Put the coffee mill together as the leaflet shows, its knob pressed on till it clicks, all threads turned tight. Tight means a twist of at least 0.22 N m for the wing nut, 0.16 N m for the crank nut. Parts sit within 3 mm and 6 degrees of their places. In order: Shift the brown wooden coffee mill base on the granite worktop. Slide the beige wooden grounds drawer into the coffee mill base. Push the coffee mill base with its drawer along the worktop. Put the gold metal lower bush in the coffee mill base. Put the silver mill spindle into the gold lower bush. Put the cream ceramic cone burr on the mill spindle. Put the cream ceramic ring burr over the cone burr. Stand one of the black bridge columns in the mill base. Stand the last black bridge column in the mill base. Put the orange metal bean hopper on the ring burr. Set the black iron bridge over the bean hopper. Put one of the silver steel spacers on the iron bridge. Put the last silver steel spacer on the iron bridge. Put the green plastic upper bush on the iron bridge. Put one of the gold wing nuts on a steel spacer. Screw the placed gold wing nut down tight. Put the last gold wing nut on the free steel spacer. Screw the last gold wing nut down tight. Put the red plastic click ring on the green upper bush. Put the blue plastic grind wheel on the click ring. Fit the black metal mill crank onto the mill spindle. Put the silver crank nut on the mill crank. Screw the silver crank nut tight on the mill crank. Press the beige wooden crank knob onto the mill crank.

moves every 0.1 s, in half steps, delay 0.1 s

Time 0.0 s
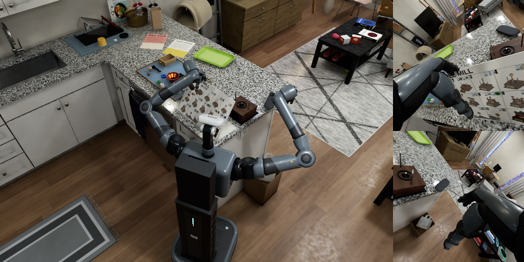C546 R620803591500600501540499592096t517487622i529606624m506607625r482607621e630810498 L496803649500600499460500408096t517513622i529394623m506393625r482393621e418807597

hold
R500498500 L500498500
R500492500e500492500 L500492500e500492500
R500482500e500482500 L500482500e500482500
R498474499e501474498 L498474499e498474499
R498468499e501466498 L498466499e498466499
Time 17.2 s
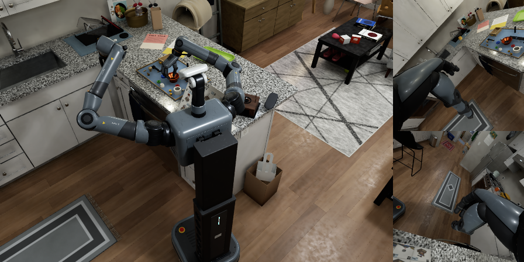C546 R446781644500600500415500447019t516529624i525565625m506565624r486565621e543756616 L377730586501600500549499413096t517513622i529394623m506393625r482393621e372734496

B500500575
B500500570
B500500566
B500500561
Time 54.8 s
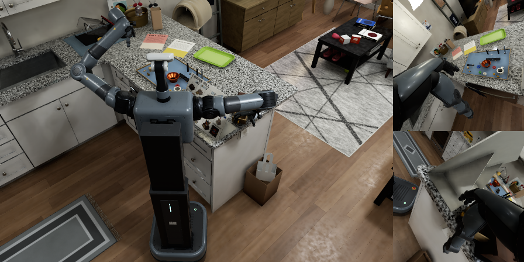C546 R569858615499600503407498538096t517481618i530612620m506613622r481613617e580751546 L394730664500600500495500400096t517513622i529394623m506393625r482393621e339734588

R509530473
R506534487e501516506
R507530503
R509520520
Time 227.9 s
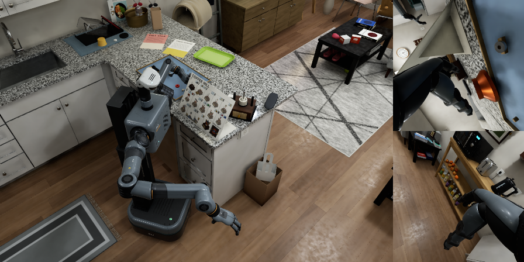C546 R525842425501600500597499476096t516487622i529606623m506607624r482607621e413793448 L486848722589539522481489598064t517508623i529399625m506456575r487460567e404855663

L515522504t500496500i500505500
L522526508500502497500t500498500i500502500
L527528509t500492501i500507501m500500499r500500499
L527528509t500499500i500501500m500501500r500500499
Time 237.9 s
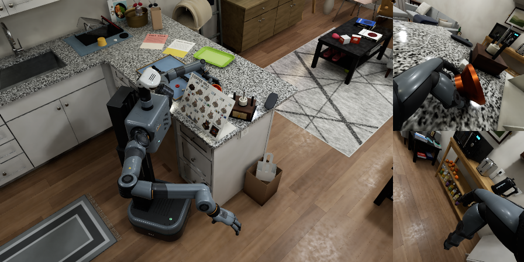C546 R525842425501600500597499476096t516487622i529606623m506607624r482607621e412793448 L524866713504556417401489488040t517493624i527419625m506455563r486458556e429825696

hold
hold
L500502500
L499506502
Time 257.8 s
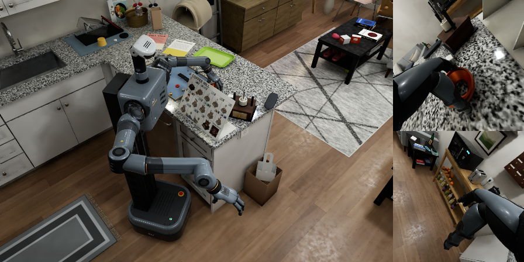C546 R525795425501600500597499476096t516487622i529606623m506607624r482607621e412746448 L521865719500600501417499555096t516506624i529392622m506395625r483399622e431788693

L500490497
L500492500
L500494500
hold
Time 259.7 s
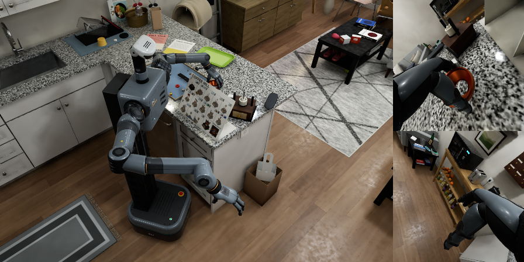C546 R525795425501600500597499476096t516487622i529606623m506607624r482607621e412746448 L521857719500600501417499555096t517505624i529391621m506395624r483400621e429783694

L514452483500508500500i501509503r499503500
L526442467499516502500t500479503i501509503r499502500
L542434451499522502500i501509503r499502500
L553432440499526502500i501508503m499510501r499502500
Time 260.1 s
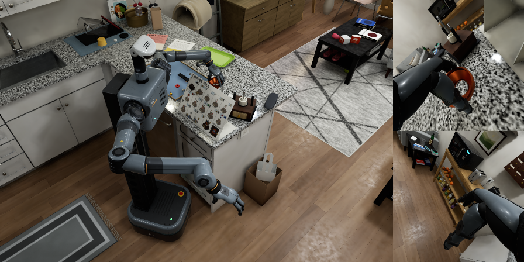C546 R525795425501600500597499476096t516487622i529606623m506607624r482607621e412746448 L524848715499600501420499561096t517505624i529391621m506395624r483400622e430780696

L557434436500528503500i501508503m499510501r499502501e550472512
L560436433500528503500i501508503m499510501r499502501e556470510
L558438431499526502500i501509503m499510501r499503501e557476505
L559438430499526502500i501509503m499510501r499502500e563474502
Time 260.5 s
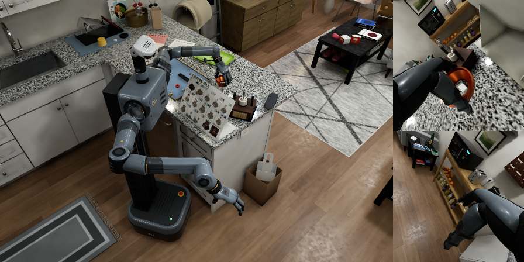C546 R525795425501600500597499476096t516487622i529606623m506607624r482607621e412746448 L537833701498600501435498576096t517506624i530390621m506395624r483400622e440774698

L559442430500526500500i501509503m499510501r499502500e572472499
L562444429500526500500i501508503r499502500
L562446427499526502500i501508503r499503501
L562448427499528502500i501508503r499503501
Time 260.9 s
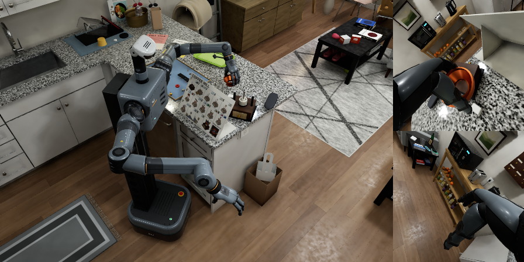C546 R525796425501600500597499476096t516487622i529606623m506607624r482607621e412746448 L550821686497600501451497587096t517506624i530390621m506395624r483400622e456768698

L562454429502530501500i501509503r499503501
L561458431500530500500i501509503r499502500
L555484439500528500500i502508503r499502500
L544516448500524500500i502508503r499502500
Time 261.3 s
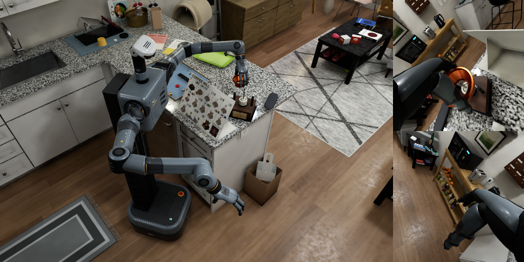C546 R525796425501600500597499476096t516487622i529606623m506607624r482607621e412746448 L564811670495600503472496596096t517506624i530390621m506395624r483400622e475765691

L525554469501514498500i502508503r499503501
L509584489500506497500i502508503r499504501
L499586502i502508503m499511502r499504501
L497568503i502508503m499511502r499503501
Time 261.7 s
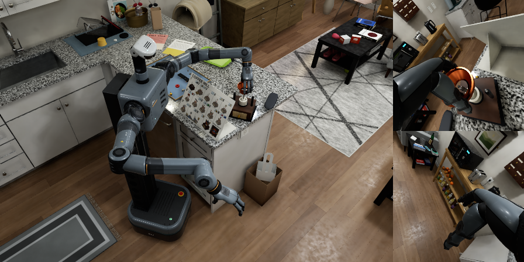C546 R525796425501600500597499476096t516487622i529606623m506607624r482607621e412746448 L570822663495600504484496599096t517506624i530389621m506395624r483400622e484773685

L497548500i502508503r499503501
L500532497i502508503m499511501r499503500
L500514497i502508503m499511501r499502500
Li502508503m499511501r499502500
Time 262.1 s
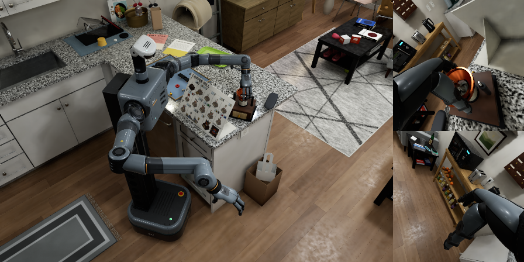C546 R525795425501600500597499476096t516487622i529606623m506607624r482607621e412746448 L570835663496600503484496599096t517506624i530389621m506395625r483400622e484779683

L499498502i502508503m499511501r499503501
Li502508503m499511501r499504501
Li502508503m499511501r499503501
L498500499i502508503m499511501r499503501
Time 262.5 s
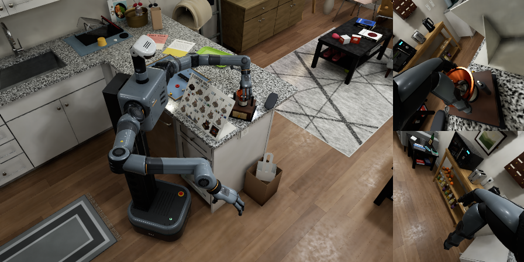C546 R525796425501600500597499476096t516487622i529606623m506607624r482607621e412746448 L570835663496600503484496599096t517506624i530389621m506395625r483400622e484779683

L498504499t500479503i502508503m499511501r499503501
L500506500i502508503m499511501r499502500
L500506500i502508503m499511501r499502500
L498506499i502508503m499511501r499502500
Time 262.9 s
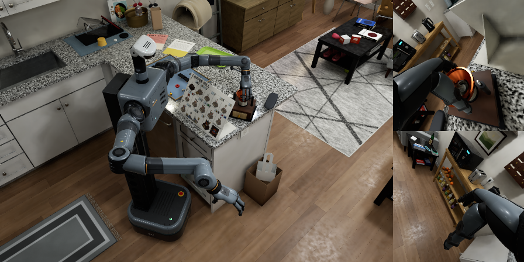C546 R525796425501600500597499476096t516487622i529606623m506607624r482607621e412746448 L570836663496600503484496599096t517506624i530389621m506395625r483400622e484779683

L497506500i502508503m499511501r499503501
L500506500i502508503m499511501r499503501
L500504500i502508503m499511501r499503501
L500502500i502508503m499511501r499503501
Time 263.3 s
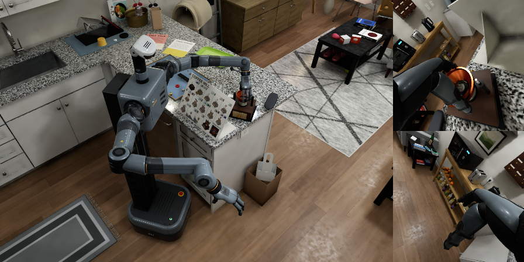C546 R525796425501600500597499476096t516487622i529606623m506607624r482607621e412746448 L570838663496600503484496599096t517506624i530389621m506395625r483400622e484780683

Li502508503m499511501r499502501
Li502508503m499511501r499502500
Li502508503m499511501r499502500
Li502508503m499511501r499502500
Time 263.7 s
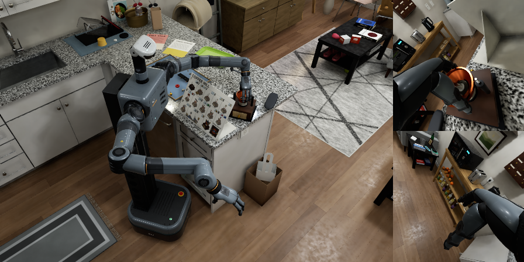C546 R525796425501600500597499476096t516487622i529606623m506607624r482607621e412746448 L570839663496600503484496599096t517506624i530389621m506395625r483400623e484780682

L498500499501500498500i502508503m499511501r499503501
L498502499i502508503m499511501r499503501
L498504499i502508503m499511501r499503501
L498506499t500484502i502507502m499509501r499502500
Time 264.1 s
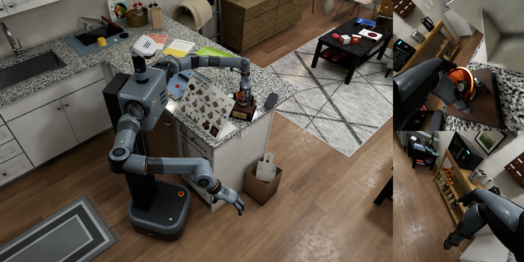C546 R525796425501600500597499476096t516487622i529606623m506607624r482607621e412746448 L570839663496600504484495599096t517506624i530389621m506395625r483400622e484780683

L500504500t500494502i501502501m500503501r500501500
Lt500501500i500499500m500499500r500499500
Lt500502500i500498499r500498500
Lt500502500i500499499m500498499r500498500
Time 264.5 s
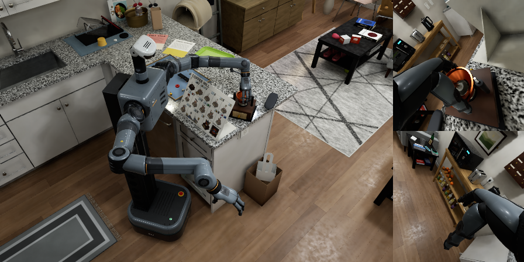C546 R525796425501600500597499476096t516487622i529606623m506607624r482607621e412746448 L570840663496600504484496599096t517506624i530388621m506394625r483400622e484781682

Lt500501500i500498499m500498499r500497500
Lt500504499i501495497m500495497r499494498
Lt500516493i501491494m500491494r499491495
Lt500518492i501490492m500488492r499488493
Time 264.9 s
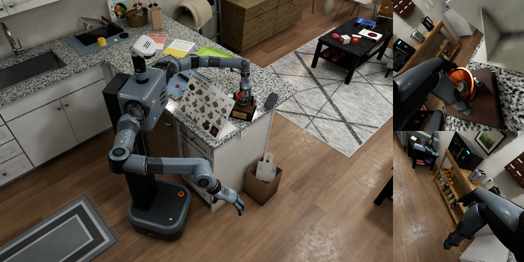C546 R525796425501600500597499476096t516487622i529606623m506607624r482607621e412746448 L570840663496600504484495599096t517510623i530385619m506391623r482395622e484781682

Li501494495
Li500499499r499491495
Li500503502
hold
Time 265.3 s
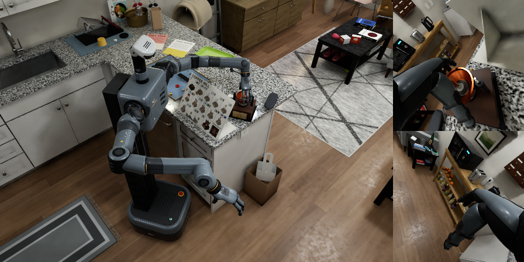C546 R525796425501600500597499476096t516487622i529606623m506607624r482607621e412746448 L570840663496600504484496599096t517527615i531377612m506379616r481383615e484781682

L500490500r500498499
L500478500
L498462499e497478510
L498450499
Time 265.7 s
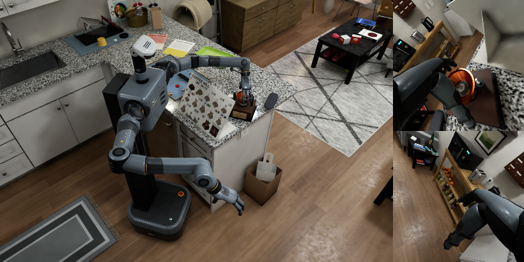C546 R525796425501600500597499476096t516487622i529606623m506607624r482607621e412746448 L570838663496600504484496599096t516527615i531380614m506379616r481379613e484780683

L500436500
L500424500
L499430502
L500446500
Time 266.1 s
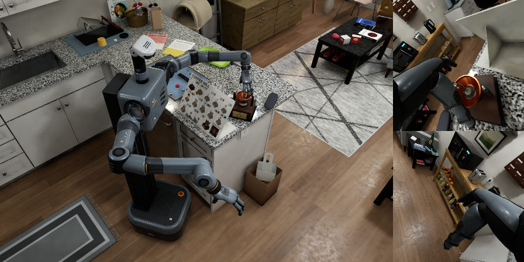C546 R525796425501600500597499476096t516487622i529606623m506607624r482607621e412746448 L570824663497600504484495599096t516527615i531380614m506379616r481379613e483774685

L500468500
hold
hold
hold
